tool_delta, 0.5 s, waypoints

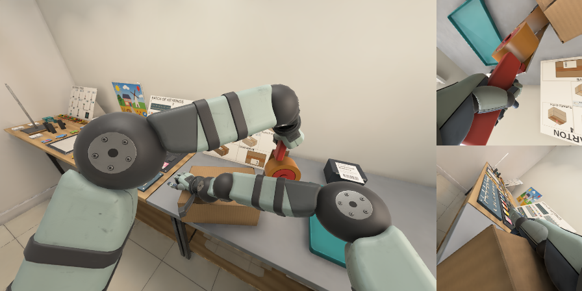R -134 444 397, -24 93 28, -60 -37 71, 0, tips 53 80 66, 19 68 88, 4 71 93, -11 66 89. L 211 215 430, 17 27 95, -64 -70 32, 0, tips 42 -56 84, 16 -35 99, 4 -22 67, -6 -19 65. Base. Head 15 31. Camera 496, 0 51 86, 100 0 0

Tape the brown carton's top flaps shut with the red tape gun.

R498496508500500500500t502500502i500500500m500500500r500500500 L477537487501501498501t497493494i501503498m500501495r500500497 B500500500 E499501
